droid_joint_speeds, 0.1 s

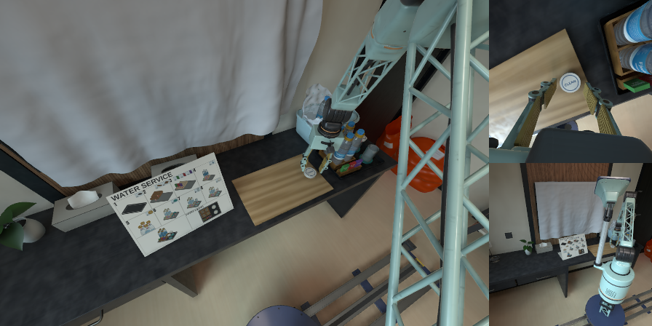R joints -17 49 106 0 25 -3, 758 218 63, 0 0 -100, 34 -94 0, 76. Torso joints 124. Base. Camera 49 245 820, 58 30 -76, 46 -89 0

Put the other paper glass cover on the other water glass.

[0.00, 0.06, -0.01, 0.00, -0.05, 0.00, 0.57, -0.001, 0.000, 0.000, 0.00]
